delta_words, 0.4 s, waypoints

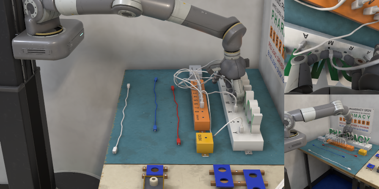R 330 799 1600, 9 99 7, -21 -5 98, 6, tips 0 -18 157, 30 126 155, 0 12 160, -30 125 157. Base. Camera 1660, -1 44 90, 100 3 0

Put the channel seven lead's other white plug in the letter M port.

R left 3 down 5 near 7 tipaway 0 close 6t500516490i500501500m500474482r500501499 B500500500
